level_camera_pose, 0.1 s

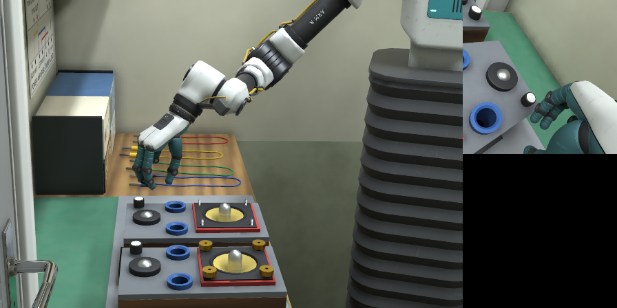R -127 551 1369, -2 100 -1, -82 -2 -57, 28, tips 15 25 124, 24 68 125, 6 69 125, -10 40 66, -22 39 59. Base. Camera 697, 1 34 94, 100 -4 0
R468638592498600499418498443028t500500500i500500500m500500500r500500500l500500500 B500500500

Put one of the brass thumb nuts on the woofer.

R464645601499600500424499435029t500499500
